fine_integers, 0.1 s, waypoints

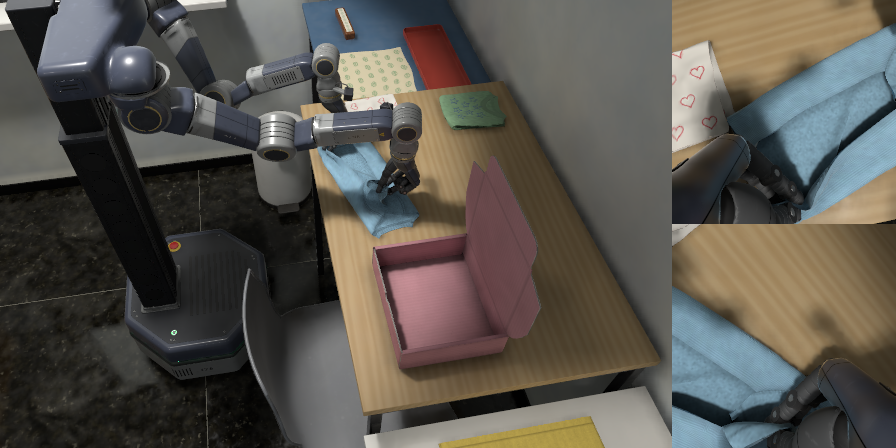R 589 -255 905, -59 -6 -81, 79 20 -58, 0, tips 15 38 125, 24 48 125, 6 50 126, -10 43 56, -22 42 51. L 479 -67 895, -51 -34 -79, -79 -20 59, 0, tips 16 -40 125, 25 -50 126, 6 -46 125, -10 -43 56, -22 -42 51. Base. Camera 318 -1222 1996, 10 62 -78, 99 -17 -1
58943,-25492,90531,-16459,-20494,5974,0,1481,3779,12500,2448,4751,12485,648,4987,12632,-984,4291,5595,-2172,4170,5118,47924,-6697,89537,20306,-14763,-2946,0,1627,-3995,12455,2485,-4952,12551,595,-4565,12503,-1001,-4305,5588,-2182,-4159,5073,0,0,0

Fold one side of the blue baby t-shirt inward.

59868,-25306,90254,-16497,-20596,5910,0,2152,8260,9898,1588,2714,11435,360,2731,11162,-995,4257,5586,-2106,4079,5167,48679,-6518,89319,20344,-14824,-2874,42,2124,-8305,9870,1629,-2719,11434,321,-2665,11081,-992,-4262,5592,-2118,-4082,5147,-49,0,-1
